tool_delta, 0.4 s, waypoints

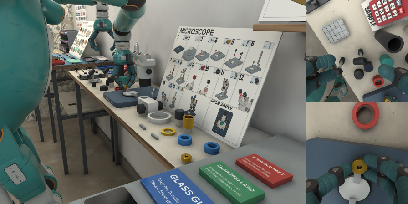R -123 255 1017, 0 100 0, 77 0 63, 15, tips 0 -15 145, 12 17 146, -12 17 146. L -240 133 1233, 0 100 0, 100 0 -2, 57, tips 0 38 136, 12 -37 137, -12 -37 137. Base. Camera 305, 0 31 95, 100 0 0

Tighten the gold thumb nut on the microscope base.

R502501500499500605485t500520491i500484494m500485494 L500500500500500500501t500500499i500500500m500500500
